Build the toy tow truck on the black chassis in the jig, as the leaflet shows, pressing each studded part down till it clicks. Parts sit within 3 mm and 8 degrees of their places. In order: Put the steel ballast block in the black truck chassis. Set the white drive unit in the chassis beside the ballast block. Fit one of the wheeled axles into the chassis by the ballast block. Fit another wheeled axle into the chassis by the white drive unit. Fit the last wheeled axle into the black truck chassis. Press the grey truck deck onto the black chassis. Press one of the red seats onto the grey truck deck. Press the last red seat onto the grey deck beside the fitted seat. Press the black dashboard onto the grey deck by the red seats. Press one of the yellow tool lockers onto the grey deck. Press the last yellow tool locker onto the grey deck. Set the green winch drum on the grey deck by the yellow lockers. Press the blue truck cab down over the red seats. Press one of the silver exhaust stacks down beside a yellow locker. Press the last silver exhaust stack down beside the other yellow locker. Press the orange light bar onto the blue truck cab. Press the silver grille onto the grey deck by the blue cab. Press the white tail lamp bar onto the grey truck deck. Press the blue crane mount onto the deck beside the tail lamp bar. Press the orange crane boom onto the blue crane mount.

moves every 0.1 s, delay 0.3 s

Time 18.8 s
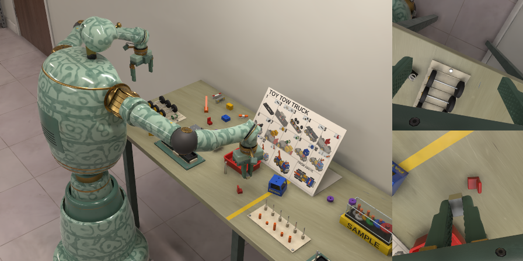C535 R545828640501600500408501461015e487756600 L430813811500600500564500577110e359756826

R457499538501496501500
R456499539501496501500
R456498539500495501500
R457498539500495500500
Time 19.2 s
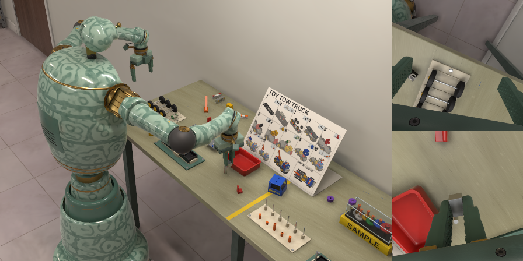C535 R527826655501600499411501455015e485754598 L430813811500600500564500577110e359756826

R457499539500495500500
R457500538500495501500
R457503539500495501500
R458507538501495500500
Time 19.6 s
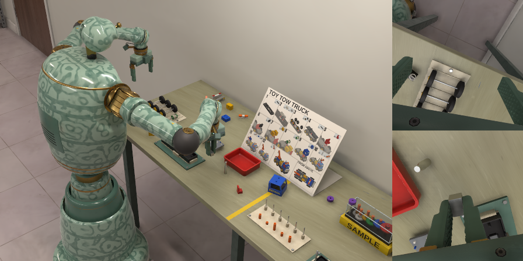C535 R509825672501600500414501449015e488758602 L430813811500600500564500577110e359756826

R461513534501495500500
R467518528500496500500
R478520519500497501500
R490518509500497501500
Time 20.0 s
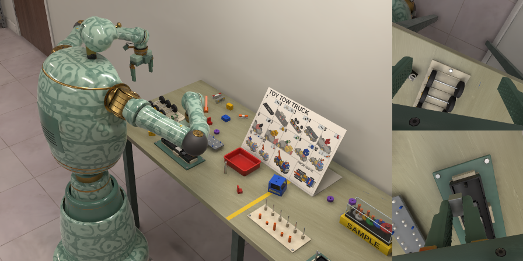C535 R492827688501600500418501443015e496769613 L430813811500600500564500577110e359756826

R496511502
hold
hold
hold
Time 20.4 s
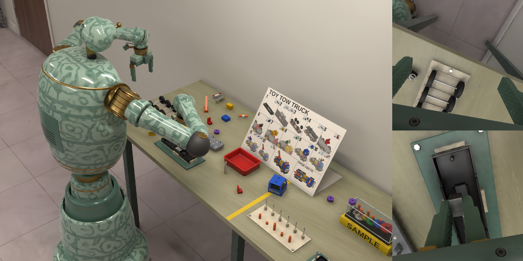C535 R484835695500600499421500439015e498778623 L430813811500600500564500577110e359756826

hold
hold
R501500499
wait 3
R496500499501499500500
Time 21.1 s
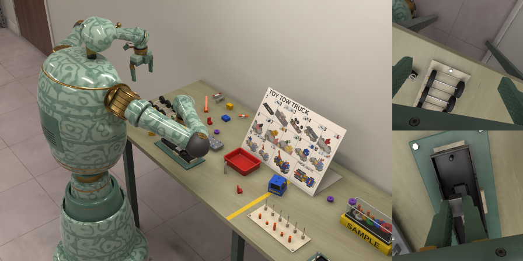C535 R484835695500600500421500439015e498779623 L430813811500600500564500577110e359756826

R493502499502498500500
R495510499
R498516499
R499515500
R500509500
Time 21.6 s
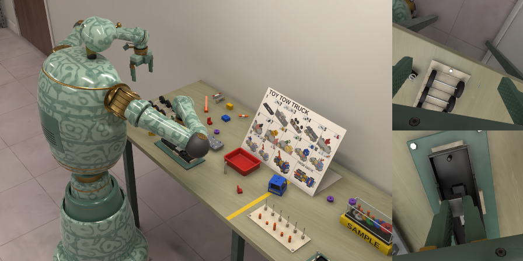C535 R483836694500600501422501438015e498779622 L430813811500600500564500577110e359756826

R500506500
R500504499
R500502499
hold
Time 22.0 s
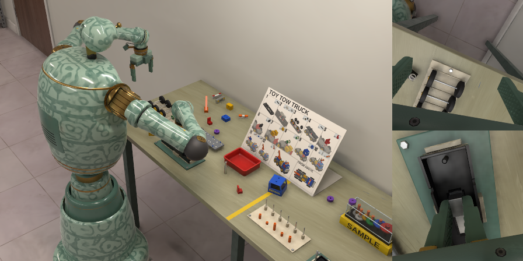C535 R482841694500600501422501437015e496782622 L430813811500600500564500577110e359756826

hold
R499501500500500500510
R499501500500500500505
hold
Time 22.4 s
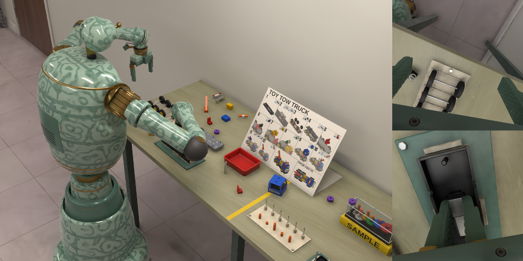C535 R482843694500600502422501438015e496782622 L430813811500600500564500577110e359756826

hold
hold
hold
R500490499
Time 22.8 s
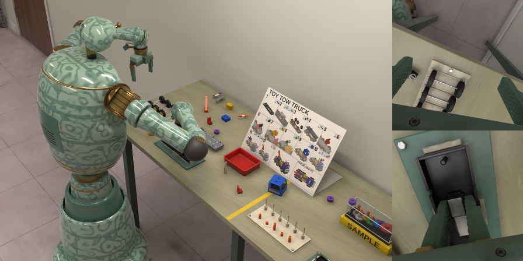C535 R482843694500600501422501438020e496782622 L430813811500600500564500577110e359756826

R501478499
R508464499
R516455499
R529456498
R540462497
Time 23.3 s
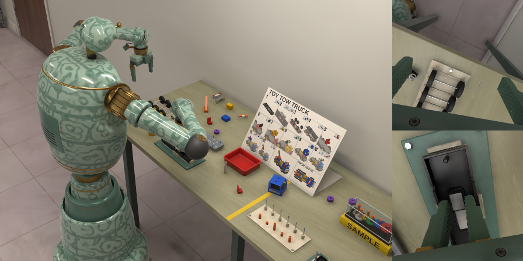C535 R483837694500600501422501437020e497780622 L430813811500600500564500577110e359756826

R546469496499500500500
R544475496
R534482496
R523488497
